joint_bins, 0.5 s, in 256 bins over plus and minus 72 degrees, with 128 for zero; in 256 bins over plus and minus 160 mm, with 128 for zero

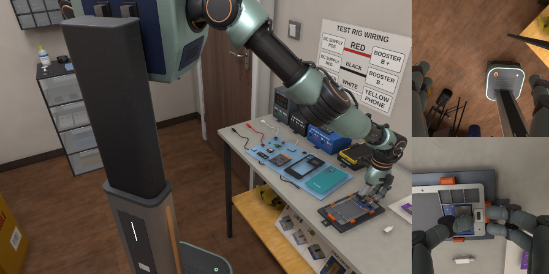R joints -7 49 46 63 -57 -1, 258 -663 23, 0 0 -100, 79 -62 0, 14, tips 0 -17 130, 12 14 131, -12 15 132. L joints 27 11 87 11 -114 89, 540 307 251, 0 0 -100, 0 -100 0, 126, tips 0 75 145, 12 -74 147, -12 -74 147. Torso joints 905. Base. Camera -626 -538 775, 74 41 -54, 45 -89 -6

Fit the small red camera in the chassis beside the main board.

124 130 133 130 127 131 27 128 128 128 128 128 128 128 127 128 128 128 128 128 128 128 255 128 128 128 128 128 128 128 128 128 128 128 128 128
